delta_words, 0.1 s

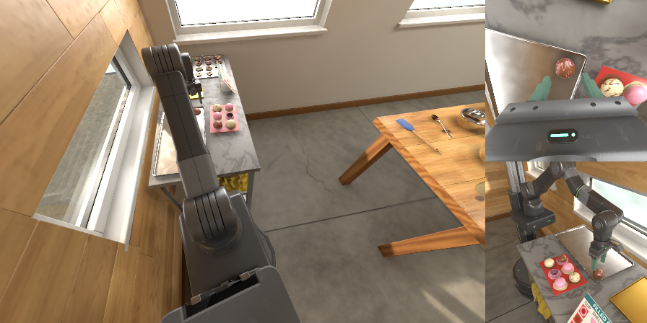R -276 621 832, 0 100 0, 88 0 47, 62. Base. Camera 692, 0 83 56, 100 0 0

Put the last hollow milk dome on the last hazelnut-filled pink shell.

R left 3 down 10 away 1 tipaway 0 B500500500
